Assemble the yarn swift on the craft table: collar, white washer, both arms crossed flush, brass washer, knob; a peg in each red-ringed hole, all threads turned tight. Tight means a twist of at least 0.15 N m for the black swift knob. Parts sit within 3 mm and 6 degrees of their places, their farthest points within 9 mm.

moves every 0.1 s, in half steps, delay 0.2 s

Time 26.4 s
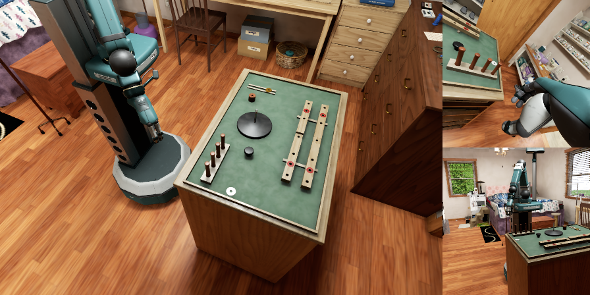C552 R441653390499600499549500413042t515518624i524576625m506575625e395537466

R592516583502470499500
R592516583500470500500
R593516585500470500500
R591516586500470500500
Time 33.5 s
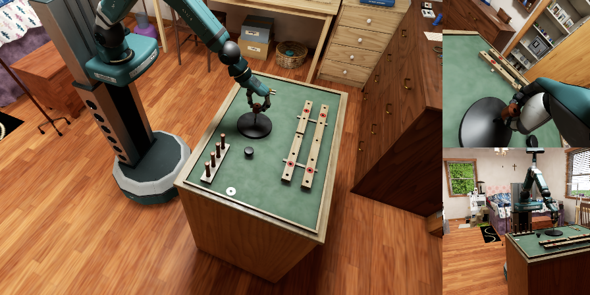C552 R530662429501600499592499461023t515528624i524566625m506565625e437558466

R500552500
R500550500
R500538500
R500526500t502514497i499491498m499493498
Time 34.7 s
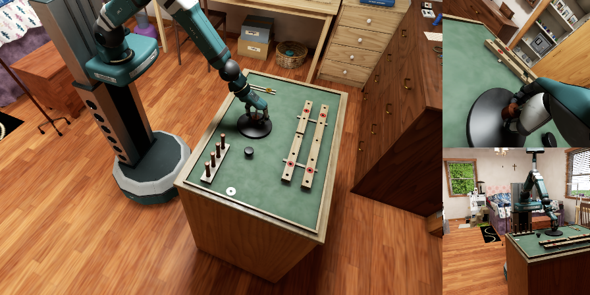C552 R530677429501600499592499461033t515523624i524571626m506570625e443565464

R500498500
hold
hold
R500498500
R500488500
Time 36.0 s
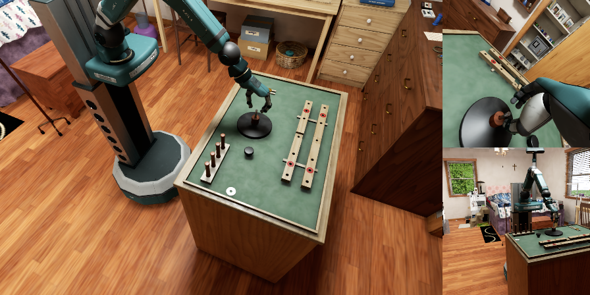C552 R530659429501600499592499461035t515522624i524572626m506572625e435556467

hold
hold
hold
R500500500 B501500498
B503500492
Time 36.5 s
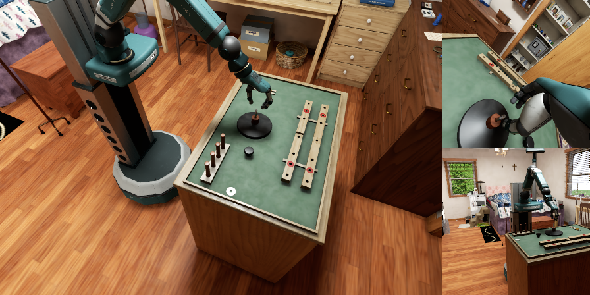C552 R530656429501600499592499461035t515522624i524572626m506572625e435555467

B506500483
B509500474
R501500497 B512500465
B514499457
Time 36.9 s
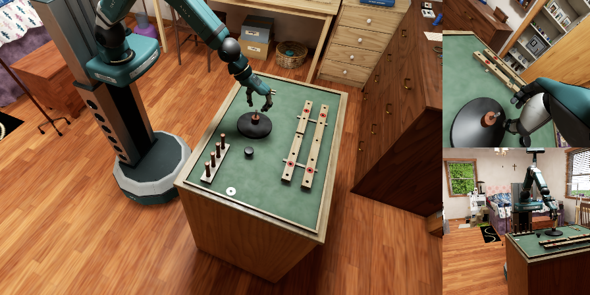C552 R529656424501600499591499458035t515522624i524572626m506572625e435555465

R499500498 B517499449
B520499443
R499500498 B522499437
B524498430
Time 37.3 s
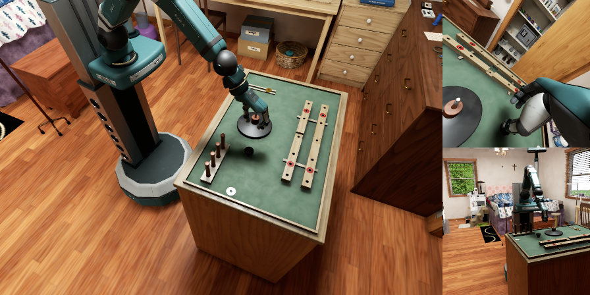C552 R523656397500600499583499445035t515522624i524572626m506572625e436555451

B526498424
R499500498 B528498421
B528498420
B529498417
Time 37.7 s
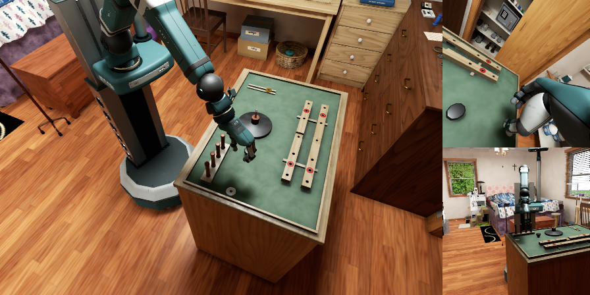C552 R507656360500600498569499428035t515522624i524572626m506572625e434555433

B530497414
B530497414
B529497415
B528497418
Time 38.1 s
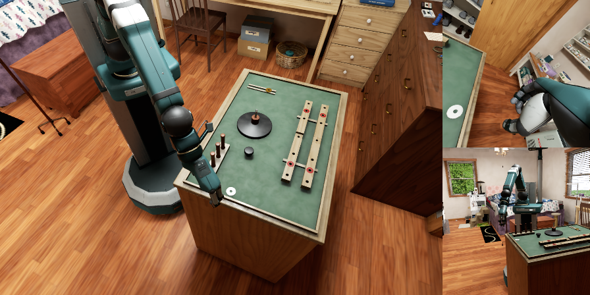C552 R484656328500600499552499415035t515522624i524572626m506572625e430555418

B528497420
B527498424
B526498428
B524498432
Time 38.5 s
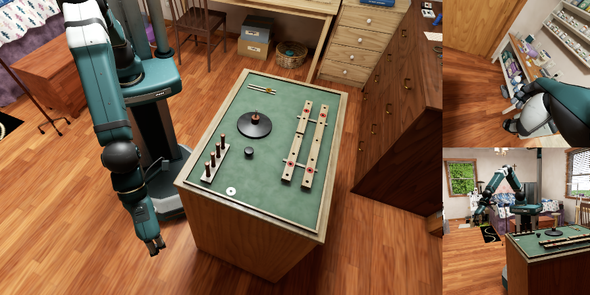C552 R447657297499600499528499404035t515522624i524572626m506572625e417555395

B521498437
R500500500 B519498445
B517499452
B514499460
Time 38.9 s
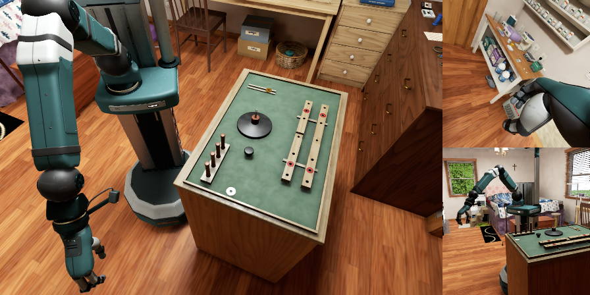C552 R420657283499600499511499401035t515522624i524572626m506572625e408555386

R500500500 B511499467
B508499475
R501498502 B505499484
R503500501
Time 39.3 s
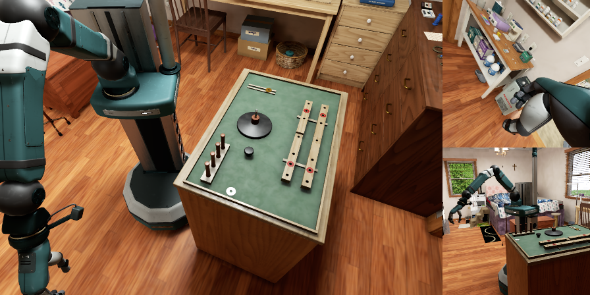C552 R401656276499600499500499400035t515522624i524572626m506572625e399555378

hold
hold
hold
hold
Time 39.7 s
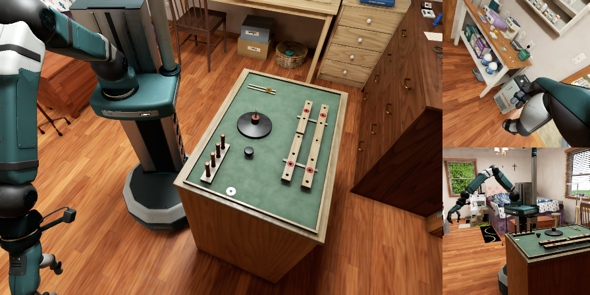C552 R399656275499600499499499400035t516522624i524572626m506572625e398555378

hold
hold
R515498508500498500500 B500500500
R535496516500494500500
R561494527500488500500
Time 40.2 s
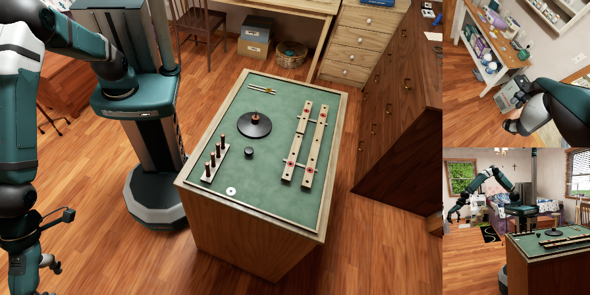C552 R399657275499600499499499400035t515522624i524572626m506572625e398555378

R581492535500484500500
R594490542500482500500
R603490546500480500500
R608490548500480500500
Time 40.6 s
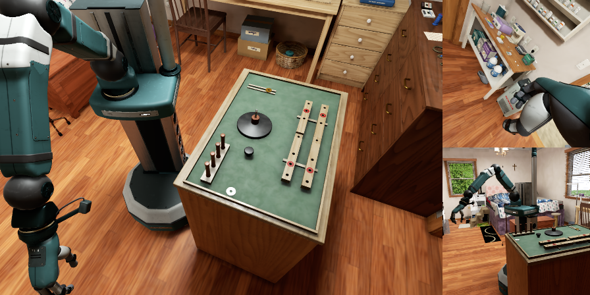C552 R410655280499600499506499400035t516522624i524572626m506572625e402552381

R609490550502480499500
R608490552502478499500
R607490555500478500500
R605492560500478500500
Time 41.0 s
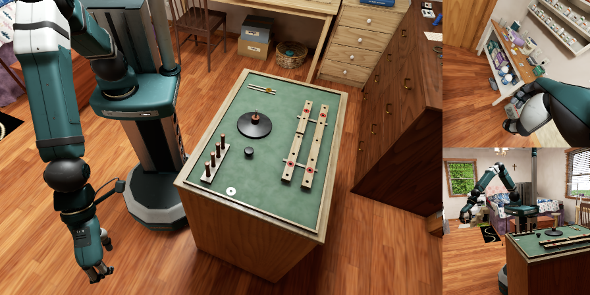C552 R431653290499600499520499402035t516522624i524572626m506572625e408548387

R601494565500478500500
R598496568500478500500
R595496575502478499500
R591498579502478499500
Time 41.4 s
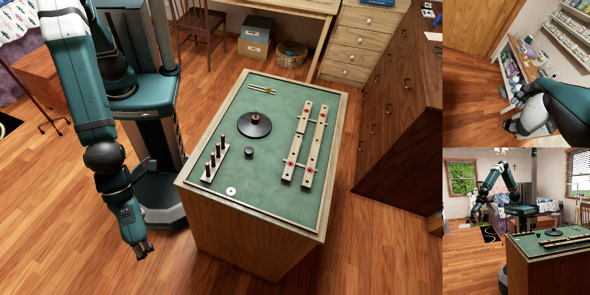C552 R452652301499600498536499407035t516522624i524572626m506572625e414545393

R588498583500478500500
R583500587500476500500
R581500591500476500500
R577498593500476500500
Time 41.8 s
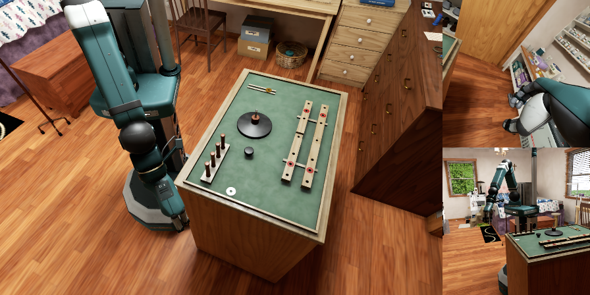C552 R470651317500600498551499414035t516522624i524572626m506572625e419543400

R575500596502476499500
R568500600502476499500
R562500603502476499500
R558500607502476499500
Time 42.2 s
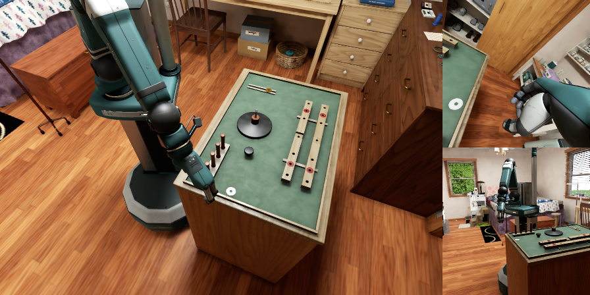C552 R486651335500600498565499424035t516522624i524572626m506572625e422541407

R552500610502474499500
R547500613500474500500
R541500614500474500500
R536500617502474499500
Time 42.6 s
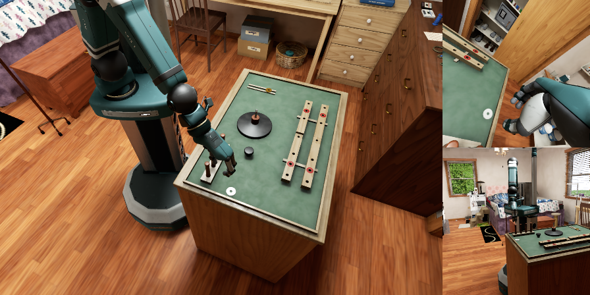C552 R498651359500600498579499438035t516522624i524572626m506572625e423538417

R532500619502474499500
R526500620502474499500
R518500621500472500500
R510500623500472500500
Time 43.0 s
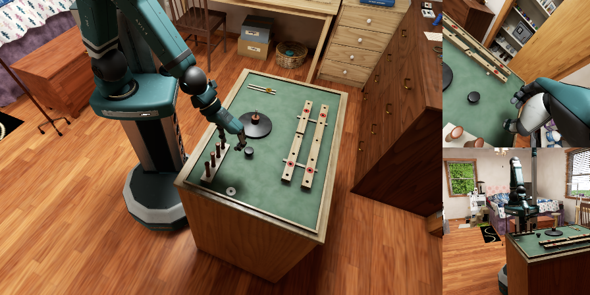C552 R505651382500600498589499454035t516522624i524572626m506572625e422537424

R504500622502472499500
R498500623502472499500
R494500620503472501500
R492500615503472501500
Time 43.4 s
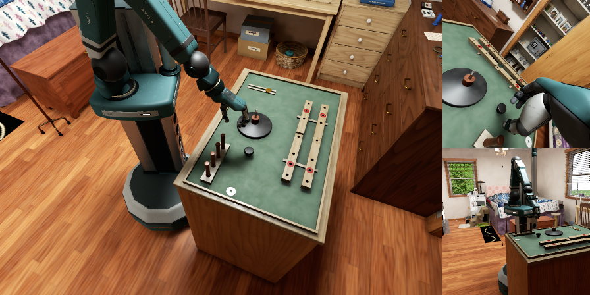C552 R507651403501600498596498471035t516522624i524572626m506572625e419536428

R492500606503474501500
R494500584502480499500
R495498561502486499500
R498500535500492500500
